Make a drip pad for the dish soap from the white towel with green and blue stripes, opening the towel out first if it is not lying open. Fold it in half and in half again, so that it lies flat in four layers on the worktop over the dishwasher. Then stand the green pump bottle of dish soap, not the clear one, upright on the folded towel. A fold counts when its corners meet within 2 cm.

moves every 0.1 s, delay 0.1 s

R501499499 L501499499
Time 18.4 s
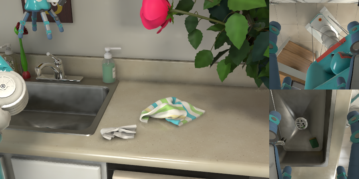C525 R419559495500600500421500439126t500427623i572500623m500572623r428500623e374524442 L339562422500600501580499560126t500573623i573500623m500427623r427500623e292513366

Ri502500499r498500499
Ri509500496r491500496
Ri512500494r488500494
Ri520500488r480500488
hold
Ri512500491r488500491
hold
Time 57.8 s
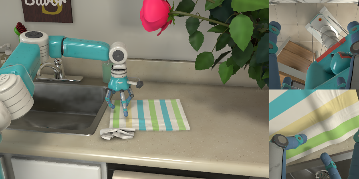C525 R484631497500600501403500475036t500476623i592500612m500525623r404500609e413570486 L339562422500600501580499560126t500573623i573500623m500427623r427500623e292513366

R487501508500518500500r499500499
R487501508500517500500r497500497
R491500506500512500500r497500497
Rr497500497
R500499499500501501500
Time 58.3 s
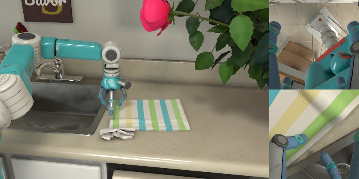C525 R478632500500600500400500499036t500476623i592500612m500525623r406500611e408571486 L339562422500600501580499560126t500573623i573500623m500427623r427500623e292513366

R501499499
R501499499500500500500t500501500i504500496m500499500r498500498
R500506500500500497500t500503499m500496499
R500515501500501495500t500501500m500499500
R500518500499501496500t500503499m500496499
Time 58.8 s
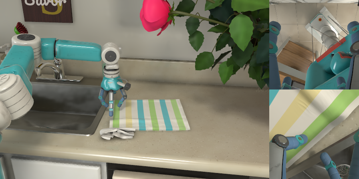C525 R478635501503600500400503500032t500477623i592500612m500523623r407500611e407574486 L339562422500600501580499560126t500573623i573500623m500427623r427500623e292513366

R500515500t500500501m500501501
R500511500500500499500t500503499i504500497m500496499
R501509499t500499501m500501501
R501505499m500500501r498500498
Rt500499501i502500498m500501501
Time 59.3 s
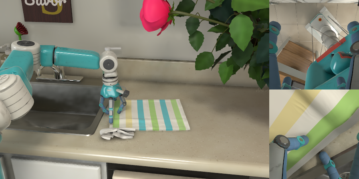C525 R478641501505600500400505500029t500479623i595500609m500521623r407500611e406578486 L339562422501600501580499560126t500573623i573500623m500427623r427500623e292513366

hold
Rm500502501r498500498
Rt500501501m500500501r496500497
Rt500504500m500496500
Rt500505500
Rt500506500m500495500
Rt500505500m500496500
Rt500505500m500496500
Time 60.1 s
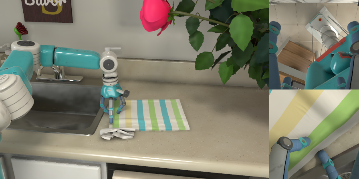C525 R479641501506600500400506500020t500484623i596500608m500517623r406500610e406578486 L339562422500600501580499560126t500573623i573500623m500427623r427500623e292513366

Rt500505500m500495500
Rt500505500
Rt500504500m500495500
R499502500t500504500m500495500
Rt500504500m500495500
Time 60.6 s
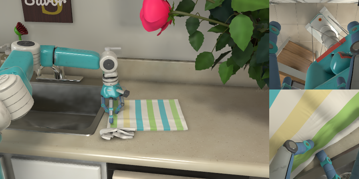C525 R479641501506600500400506500008t500491623i596500608m500512623r405500610e406578486 L339562422500600501580499560126t500573623i573500623m500427623r427500623e292513366

R499501500t500499500m500494500
Rm500494500
Rm500493499
Rm500492501
Rm500492501
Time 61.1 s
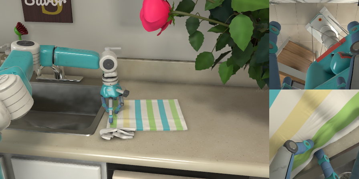C525 R478640501505600500400505500004t500489624i596500608m500506625r405500610e406577486 L339562422501600501580499560126t500573623i573500623m500427623r427500623e292513366

Rt500504498m500491498
R501502499t500516491i497500503m500480484r501500500
Rt500525484i495500504m500470470r503500502
Rt500528480i495500504m500466463r505500504
Ri495500504m500465465r505500504
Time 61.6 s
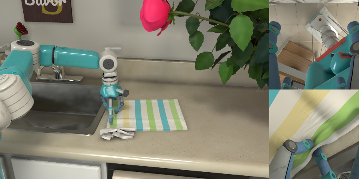C525 R478640501505600500400505500001t500491623i593500611m500505625r409500613e406577486 L339562422500600501580499560126t500573623i573500623m500427623r427500623e292513366

Rt500525482i495500504r503500502
Rt500524483i495500504r502500501
Ri494500504r502500501
Ri494500504r503500502
R500500500i495500503r505500503
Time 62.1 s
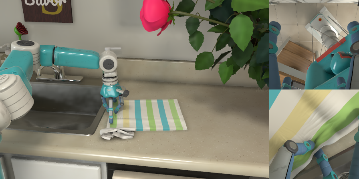C525 R478641501505600500400505500000t500492622i586500617m500505625r415500617e406577486 L339562422500600501580499560126t500573623i573500623m500427623r427500623e292513366

R506494500i495500503
R513487500
R520484500501499500500i497500502r502500501
R523487500r502500501
R526490499
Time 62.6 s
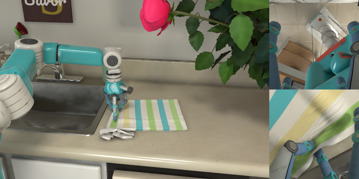C525 R484636501505600500400505499000t500492622i580500620m500506625r420500620e412575487 L339562422500600501580499560126t500573623i573500623m500427623r427500623e292513366

R526492500i500500499r502500501
R519495500i501500499
Ri500500499
Ri497500501r501500500
hold
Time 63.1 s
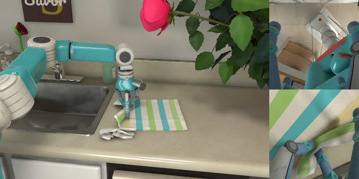C525 R493634501505600500400505499000t500492622i579500620m500506625r422500621e420575487 L339562422500600501580499560126t500573623i573500623m500427623r427500623e292513366

Ri496500502r502500500
Rr502500501
Rr502500501
hold
hold
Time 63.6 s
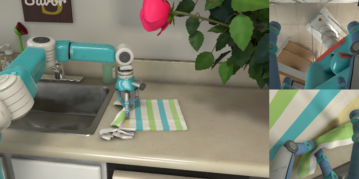C525 R493634501505600500400505499000t500492622i575500622m500506625r424500622e420575487 L339562422500600501580499560126t500573623i573500623m500427623r427500623e292513366

hold
R492501499
R484504499
R481505499500500501500
R481505499
R481505499500500501500
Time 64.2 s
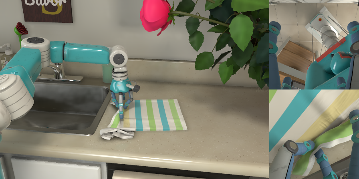C525 R486636501505600500400505499000t500492622i575500622m500506625r424500622e413575487 L339562422500600501580499560126t500573623i573500623m500427623r427500623e292513366

R481505500500500502500
R481506500499500504500
R483506499499500504500
R490503499500500503500
hold
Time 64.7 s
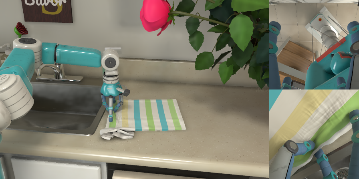C525 R477639501500600500400500499000t500492622i575500622m500506625r424500622e407575486 L339562422500600501580499560126t500573623i573500623m500427623r427500623e292513366

hold
hold
Rt500515491i513500493m500496497r488500493
Rt500520486i514500492m500495497r486500492
R500499499t500520486i514500491m500494496r486500491
Ri511500492m500490495r488500491
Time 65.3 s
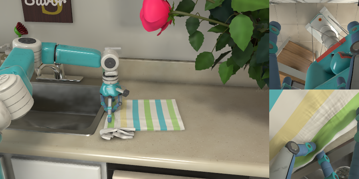C525 R476639501499600500400499499000t500502616i588500614m500513627r411500614e407575486 L339562422500600501580499560126t500573623i573500623m500427623r427500623e292513366

Rt500512490i510500492r489500491
Ri508500493
hold
Rt500509492
hold
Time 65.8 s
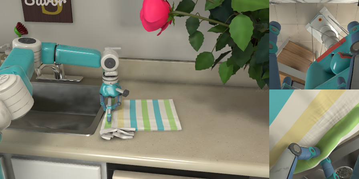C525 R476639501499600500400499499000t500504615i597500607m500513627r402500607e407575486 L339562422500600501580499560126t500573623i573500623m500427623r427500623e292513366

hold
R495497501
R490496502
R488495503
R489495503
R494497501
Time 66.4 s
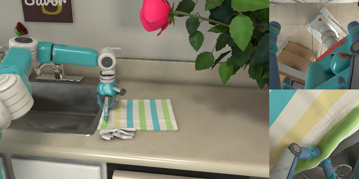C525 R472638502499600500400499499000t500504615i597500607m500513627r402500606e403574485 L339562422500600501580499560126t500573623i573500623m500427623r427500623e292513366

R498498500
hold
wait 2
Rt500491506i499500502m500498496r502500502
Rt500471509m500507495
Rt500466509m500509494
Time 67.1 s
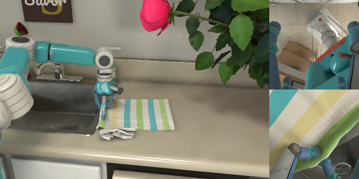C525 R471638502499600500400499499004t500496620i597500607m500513624r403500608e402574485 L339562422500600501580499560126t500573623i573500623m500427623r427500623e292513366

Rt500473505
Rt500495500m500505500
Rt500506499m500501502
Rt500508499
hold
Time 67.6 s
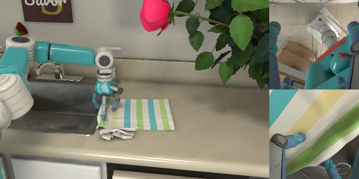C525 R471638502499600500400499499030t500478624i596500608m500521623r404500608e402574485 L339562422500600501580499560126t500573623i573500623m500427623r427500623e292513366

hold
Rt500501500
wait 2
R495494499
R491489499
R493481499
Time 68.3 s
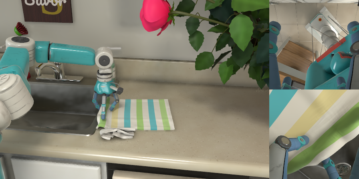C525 R469636502499600500400499499027t500480623i596500609m500520623r404500608e400573484 L339562422500600501580499560126t500573623i573500623m500427623r427500623e292513366

R503476499
R522479500
R540487500
R550494500
R552497500
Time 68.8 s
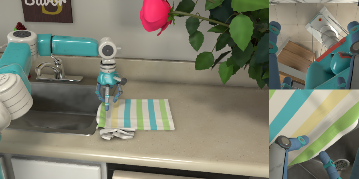C525 R483628502499600500400499499027t500480623i596500609m500520623r404500608e413569486 L339562422500600501580499560126t500573623i573500623m500427623r427500623e292513366

R552498500
R551499500
R551501500501500500500
R551503500
R551506500501500501500
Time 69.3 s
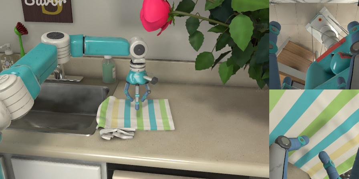C525 R511628502499600500400499499027t500480623i596500609m500520623r404500608e442571484 L339562422501600501580499560126t500573623i573500623m500427623r427500623e292513366

R550507500
R545505500501500501500
R538504501
R532502501501500500500
R519500501
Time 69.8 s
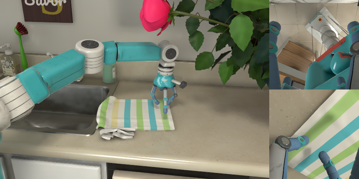C525 R533632502497600499400497500027t500480623i596500609m500520623r404500608e470577471 L339562422501600501580499560126t500573623i573500623m500427623r427500623e292513366

hold
hold
hold
hold
R501500499
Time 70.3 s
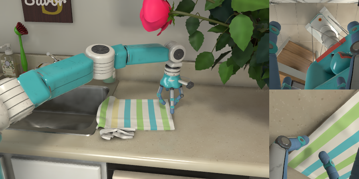C525 R535632502497600500400497499027t500480623i596500609m500520623r404500608e472577469 L339562422500600501580499560126t500573623i573500623m500427623r427500623e292513366

R500508498500501501500
R500516497500501502500e503515499
R500517497500501502500e502516500
R500513498e500512499
R500509499e499509499
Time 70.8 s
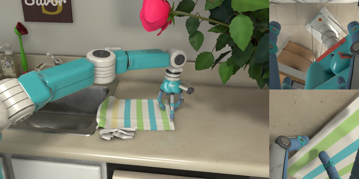C525 R535639501494600500400494501027t500480623i596500609m500520623r404500608e473583469 L339562422500600501580499560126t500573623i573500623m500427623r427500623e292513366

R500508500e499508499
Re501505499
R500501500
hold
hold
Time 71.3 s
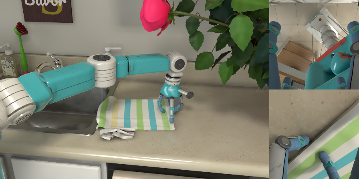C525 R535641501494600500400494501027t500480623i596500609m500520623r404500608e473585469 L339562422500600501580499560126t500573623i573500623m500427623r427500623e292512366

Rt500504500m500497501
Rt500505500m500496500
Rt500505500m500496500
Rt500505500m500495500
Rt500505500m500495500
Rt500505500
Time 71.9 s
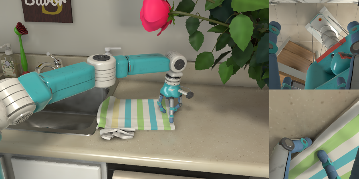C525 R534641501494600500400494501016t500486623i596500609m500516623r404500608e473585469 L339562422500600501580499560126t500573623i573500623m500427623r427500623e292512366

R501501500t500505500m500495500
Rt500505500m500496500
Rt500505500m500496501
Rt500505500m500496501
R501502500t500506499m500497500
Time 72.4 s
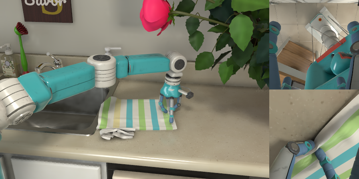C525 R534641501494600500400494501004t500493624i596500609m500510624r404500608e473585469 L339562422501600501580499560126t500573623i573500623m500427623r427500623e292512366

R501502500t500507499m500501500
hold
Rt500512493i498500501m500484492r502500502
R500501500t500519485i496500504m500471480r505500504
Rt500525478i495500504m500463470r505500504
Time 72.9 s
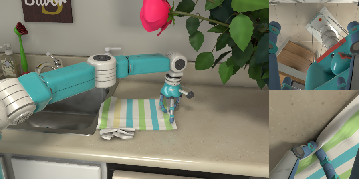C525 R535641501494600500400494501001t500496624i594500610m500511623r405500610e473585469 L339562422500600501580499560126t500573623i573500623m500427623r427500623e292512366

Ri495500504r505500504
Ri495500504r505500504
Ri495500504r505500504
Rt500525480i494500504r506500504
Ri494500504r506500504
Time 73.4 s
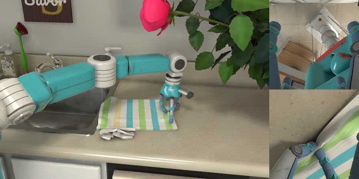C525 R535641501494600500400494501000t500496624i587500616m500510623r413500616e473585469 L339562422500600501580499560126t500573623i573500623m500427623r427500623e292512366

Ri506500495r493500494
Ri509500493r490500492
Ri509500493
Ri508500493r492500493
hold
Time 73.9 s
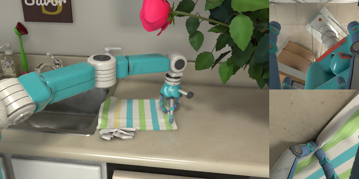C525 R535641501494600500400494501000t500496624i594500610m500510623r405500609e473585469 L339562422500600501580499560126t500573623i573500623m500427623r427500623e292512366

Ri504500496
hold
hold
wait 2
R503499499500500492500e483503515
R507496499500500485500e468507523
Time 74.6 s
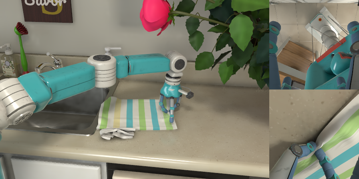C525 R535641501498600500400498501000t500496624i597500607m500510623r402500606e471585471 L339562422500600501580499560126t500573623i573500623m500427623r427500623e292512366

R507495500500500481500e465509524
R508495499500500481500e467509519
R508496499500500481500
R509497499500500481500
R509497500500500481500
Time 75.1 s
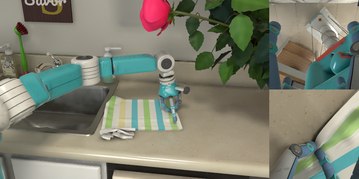C525 R540639502532595501405532500000t500496624i597500607m500509623r402500606e454591480 L339562422500600501580499560126t500573623i573500623m500427623r427500623e292513366

R510498499499501482500
R512498499499501482500
R513499500500500481500
R512499501500500481500
R511499500500500482500
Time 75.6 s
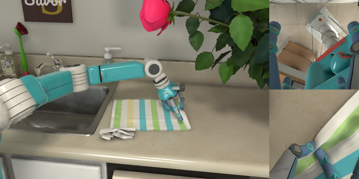C525 R546638502560580500420560500000t500495624i597500607m500509623r402500606e444601482 L339562422500600501580499560126t500573623i573500623m500427623r427500623e292513366

R512499500500500482500
R512499500500500483500
R507499500500500489500
hold
hold
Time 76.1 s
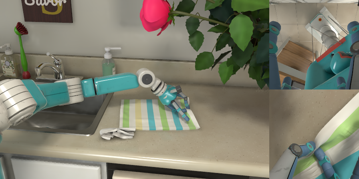C525 R551638503579561500439579500000t500495624i597500607m500509622r402500606e441610480 L339562422500600501580499560126t500573623i573500623m500427623r427500623e292513366

hold
hold
hold
R490498499500501499500
R478498499
R472499500500500499500
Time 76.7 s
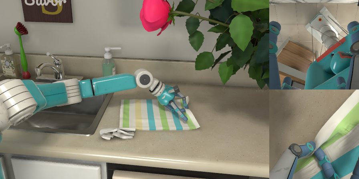C525 R547638502579561500439579501000t500495624i597500607m500509622r402500606e436611481 L339562422500600501580499560126t500573623i573500623m500427623r427500623e292513366

R472499500499500498500
R473498499499501498500
R475498499
R485499500
R495499500
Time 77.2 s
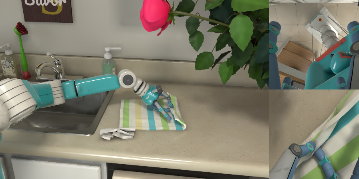C525 R534637503581559499441581501000t500495624i597500607m500509622r402500606e422612482 L339562422500600501580499560126t500573623i573500623m500427623r427500623e292513366

hold
hold
hold
hold
R487499499500500501500
R472499499500500503500
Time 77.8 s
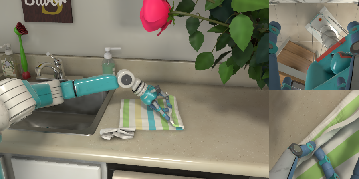C525 R532637503580560499440580501000t500495624i597500607m500509622r402500606e420612482 L339562422500600501580499560126t500573623i573500623m500427623r427500623e292513366

R465498499500500504500
R466498499500500505500
R468498499500499505500
R468498499500499505500
R467498499500500506500
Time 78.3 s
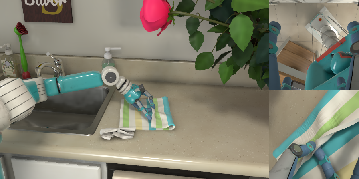C525 R513637502575566500434575500000t500495624i597500607m500509623r402500606e405608481 L339562422500600501580499560126t500573623i573500623m500427623r427500623e292513366

R467497499500501508500
R468498499500500509500
R470498499499500509500
R475498499499500508500
R481498500500500506500
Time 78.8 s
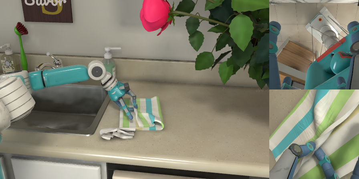C525 R495637502563577500423563500000t500495624i597500607m500509623r402500606e394601480 L339562422500600501580499560126t500573623i573500623m500427623r427500623e292513366

R490498500
hold
R500499499
hold
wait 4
R501492500
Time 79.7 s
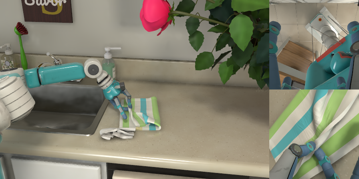C525 R493637502562578500422562500000t500495624i597500607m500509623r402500606e392600479 L339562422500600501580499560126t500573623i573500623m500427623r427500623e292513366

R501485500500500499500
R501482501500500498500
R501483501
R501489501
R501495499
